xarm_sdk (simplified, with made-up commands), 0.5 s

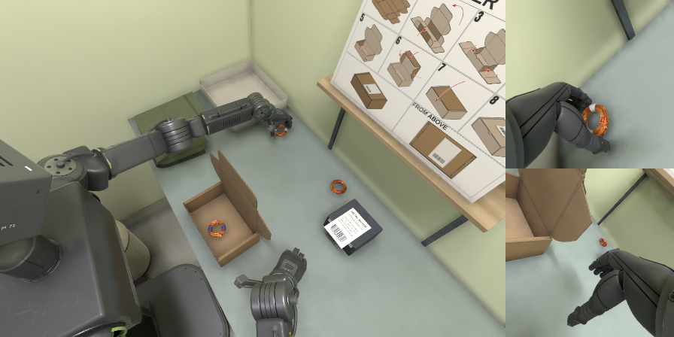R 446 -158 915, 2 1 -100, 84 54 2, 77, tips 12 -6 104, 18 84 105, 3 84 105, -11 85 102, -24 84 88. L 737 322 813, 2 0 -100, -100 -6 -2, 67, tips 13 0 105, 18 -79 106, 3 -79 105, -11 -80 102, -22 -75 92. Base. Camera 311 -274 1650, 24 49 -84, 88 -47 -2
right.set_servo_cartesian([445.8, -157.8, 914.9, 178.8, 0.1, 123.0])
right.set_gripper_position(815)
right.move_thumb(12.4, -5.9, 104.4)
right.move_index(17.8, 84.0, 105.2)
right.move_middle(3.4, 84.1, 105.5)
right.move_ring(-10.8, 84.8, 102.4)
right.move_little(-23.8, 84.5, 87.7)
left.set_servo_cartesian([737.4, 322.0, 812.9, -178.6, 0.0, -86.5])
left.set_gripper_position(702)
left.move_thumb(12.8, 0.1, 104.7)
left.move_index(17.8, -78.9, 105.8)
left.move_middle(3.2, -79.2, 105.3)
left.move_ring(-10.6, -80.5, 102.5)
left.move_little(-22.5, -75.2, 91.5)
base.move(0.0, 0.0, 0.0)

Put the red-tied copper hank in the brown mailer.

right.set_servo_cartesian([446.1, -157.8, 914.7, 178.8, 0.1, 123.0])
right.set_gripper_position(814)
right.move_thumb(12.5, -5.8, 104.5)
right.move_middle(3.4, 84.4, 104.7)
right.move_ring(-10.7, 85.0, 102.4)
right.move_little(-23.8, 84.7, 87.9)
left.set_servo_cartesian([737.4, 322.1, 813.0, -178.5, 0.0, -86.5])
left.set_gripper_position(401)
left.move_thumb(12.9, -12.4, 104.2)
left.move_index(17.9, -71.5, 105.3)
left.move_middle(3.1, -70.1, 105.2)
left.move_ring(-10.6, -67.6, 102.5)
left.move_little(-22.8, -69.0, 91.6)
